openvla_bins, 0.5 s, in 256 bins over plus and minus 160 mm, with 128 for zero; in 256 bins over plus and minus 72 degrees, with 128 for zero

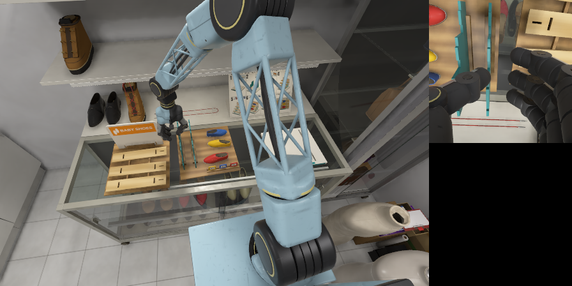R -200 -51 960, -5 60 80, -98 12 -15, 21, tips 0 -25 175, 30 20 178, 0 20 178, -30 20 178. Base. Head -12 53. Camera 1870, 0 -60 -80

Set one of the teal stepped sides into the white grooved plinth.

135 131 146 128 127 129 40 128 126 129 128 130 128 128 130 128 128 130 128 128 128 128 128 128
